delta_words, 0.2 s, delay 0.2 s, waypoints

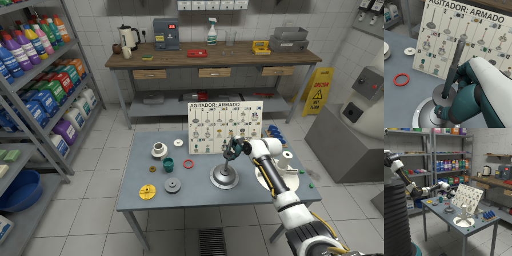R 169 660 555, -45 89 4, -4 -6 100, 27, tips 16 16 125, 15 71 125, 6 44 64, -10 43 57, -22 42 52. Base. Head -18 42. Camera 845, 0 67 74, 100 0 0

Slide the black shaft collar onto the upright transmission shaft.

R down 85 tipnear 1 close 15t500510499i501491498r500500499l500500501 B500500501
